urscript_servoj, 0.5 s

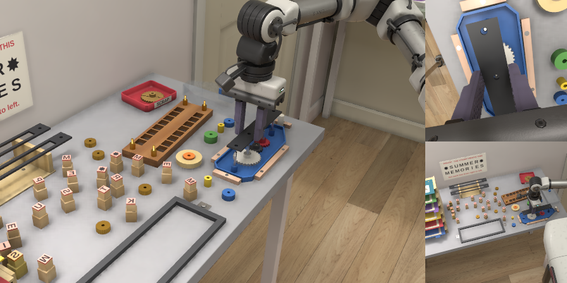R joints 40 106 -77 124 -69 91 -16, 586 160 72, 0 0 -100, 98 20 0, 30. Torso joints 485. Camera 60 888 602, 55 -65 -53, -74 -67 5
servoj([0.7057, 1.8575, -1.3445, 2.1600, -1.2117, 1.5911, -0.2798])
rq_move(184)
set_torso([0.485])

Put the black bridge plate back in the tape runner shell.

servoj([0.7070, 1.8484, -1.3585, 2.1679, -1.2244, 1.5797, -0.2716])
rq_move(198)
